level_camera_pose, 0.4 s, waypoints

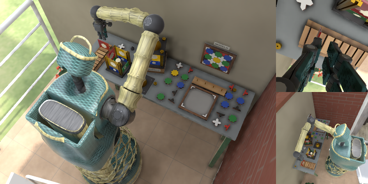R -346 1489 1322, 1 100 -1, -38 0 -92, 14. Base. Camera 1678, -5 87 49, 100 6 0
R413872581501600499462500408014 B500500500

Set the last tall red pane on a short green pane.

R409882586500600500449500414014
